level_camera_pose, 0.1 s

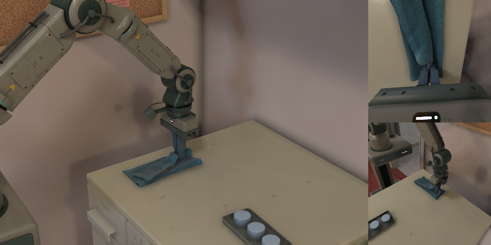R -23 811 1458, 0 100 0, -60 0 80, 4. Camera 836, -1 44 90, 100 1 0
R494703615500600500440500580004

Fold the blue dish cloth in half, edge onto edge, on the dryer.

R494704614500600500441500581000
